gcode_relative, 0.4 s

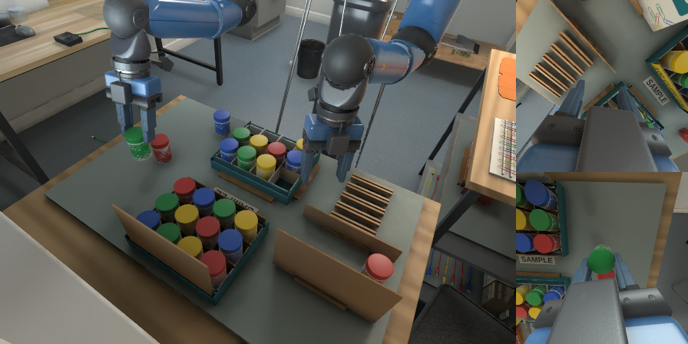R 610 -218 137, 26 5 -96, 22 -98 1, 43. L 482 159 120, 12 8 -99, 58 -81 0, 62. Base. Camera 899 249 546, -59 -34 -73, -53 85 4

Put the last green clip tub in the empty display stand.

T1 G91 G1 X-78.2 Y77.2 Z15.0 A-0.2 B0.3 C10.7 S39.6
T2 G91 G1 X54.2 Y81.4 Z-1.8 A-1.2 B1.3 C-10.5 S62.2
